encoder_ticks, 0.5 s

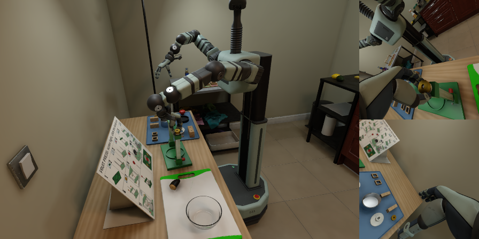R joints 157 59 44 127 54 -3 -32, 464 -234 1157, 6 10 -99, 98 17 8, 81, tips 13 -10 103, 18 89 104, 3 90 105, -11 90 102. L joints 111 25 9 43 -12 -102 -143, 531 340 1047, 0 0 -100, 76 65 0, 22, tips 14 -22 104, 20 -58 106, 5 -54 105, -9 -36 47. Torso joints 797. Base. Camera 695 1168 1529, -20 -87 -45, -96 25 -7
3838,2717,2546,3489,2665,2019,1680,81,13,-10,103,18,89,104,3,90,105,-11,90,102,3316,2332,2153,2533,1916,883,426,22,14,-22,104,20,-58,106,5,-54,105,-9,-36,47,797,0,0,2048

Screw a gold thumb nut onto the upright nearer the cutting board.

3837,2714,2546,3489,2665,2019,1681,81,13,-10,103,18,89,104,3,90,105,-11,90,102,3284,2278,2090,2474,1804,812,323,2,12,-35,101,19,-47,103,5,-51,103,-9,-35,48,796,0,0,2048
